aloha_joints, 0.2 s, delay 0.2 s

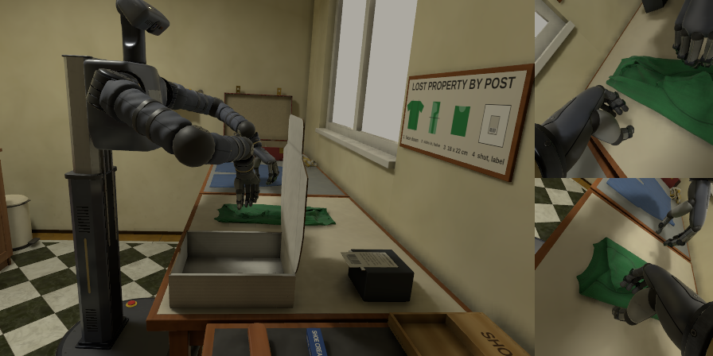R joints 67 36 -91 111 70 -55 -5, 414 -31 69, -2 -15 -99, 15 98 -15, 43, tips 15 19 124, 21 77 125, 4 78 125, -12 76 122, -27 78 109. L joints 72 61 -94 119 49 -46 43, 485 188 104, -2 -2 -100, -87 49 1, 30, tips 15 -25 124, 21 -70 125, 4 -71 125, -12 -72 122, -28 -74 109. Torso joints 690. Base. Camera 495 -1186 442, 0 97 -23, 100 1 5
[1.259, 1.069, -1.642, 2.072, 0.863, -0.812, 0.744, 0.31, 0.015, -0.025, 0.124, 0.021, -0.070, 0.125, 0.004, -0.071, 0.125, -0.012, -0.072, 0.122, -0.028, -0.074, 0.109, 1.174, 0.622, -1.594, 1.934, 1.215, -0.958, -0.091, 0.45, 0.015, 0.019, 0.124, 0.021, 0.077, 0.125, 0.004, 0.078, 0.125, -0.012, 0.076, 0.122, -0.027, 0.078, 0.109, 0.690, 0.000, 0.000, 0.000]

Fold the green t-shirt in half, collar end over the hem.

[1.163, 1.105, -1.622, 2.215, 0.643, -0.871, 1.005, 0.35, 0.015, -0.023, 0.125, 0.021, -0.072, 0.125, 0.004, -0.071, 0.125, -0.012, -0.073, 0.122, -0.028, -0.075, 0.109, 1.100, 0.691, -1.555, 2.045, 1.007, -0.930, 0.221, 0.44, 0.015, 0.019, 0.124, 0.021, 0.075, 0.125, 0.004, 0.075, 0.125, -0.012, 0.075, 0.122, -0.027, 0.078, 0.110, 0.690, 0.000, 0.000, 0.000]
